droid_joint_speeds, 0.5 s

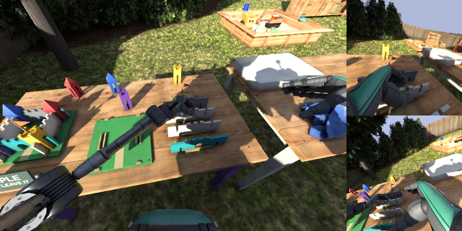R joints -36 57 56 123 109 -55 28, 416 -337 300, 14 81 -57, 98 -18 -1, 96, tips 15 -12 123, 21 106 124, 4 106 125, -13 107 122, -28 104 102. L joints 39 18 -51 90 19 -34 76, 573 -91 92, 13 -76 -64, -99 -9 -10, 26, tips 15 -26 124, 21 -68 125, 4 -67 125, -12 -68 122, -28 -70 110. Torso joints 224. Base. Head 0 41. Camera 147 0 550, 64 0 -77, 0 -100 0

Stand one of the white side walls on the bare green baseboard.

[0.00, 0.00, 0.00, 0.00, 0.00, 0.00, 0.00, 0.00, 0.000, 0.000, 0.000, 0.000, 0.000, 0.000, 0.000, 0.000, 0.000, 0.000, 0.000, 0.000, 0.000, 0.000, 0.000, -0.04, -0.04, -0.01, -0.14, -0.03, 0.13, -0.03, 0.73, 0.000, 0.000, 0.000, 0.000, 0.000, 0.000, 0.000, 0.000, 0.000, 0.000, 0.000, 0.000, 0.000, 0.000, 0.000, 0.000, 0.000, 0.000, 0.000, 0.00, 0.00]
